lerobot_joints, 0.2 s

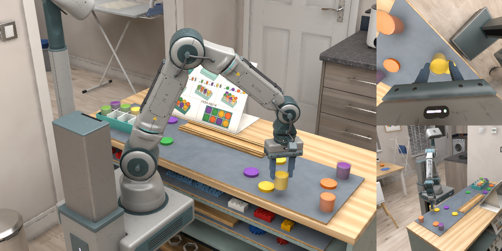R joints 52 18 2 112 -1 50 -99, 344 -344 88, -1 0 -100, -76 65 1, 47. Torso joints 490. Base. Camera -840 -948 910, 69 57 -44, 63 -78 -2
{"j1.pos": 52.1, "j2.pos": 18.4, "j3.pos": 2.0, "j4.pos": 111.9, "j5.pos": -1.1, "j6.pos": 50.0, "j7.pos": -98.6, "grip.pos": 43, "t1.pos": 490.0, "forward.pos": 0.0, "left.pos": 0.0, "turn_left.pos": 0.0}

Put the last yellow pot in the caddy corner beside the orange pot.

{"j1.pos": 48.0, "j2.pos": 12.9, "j3.pos": 3.4, "j4.pos": 119.0, "j5.pos": -1.1, "j6.pos": 48.8, "j7.pos": -93.2, "grip.pos": 31, "t1.pos": 490.0, "forward.pos": 0.0, "left.pos": 0.0, "turn_left.pos": 0.0}
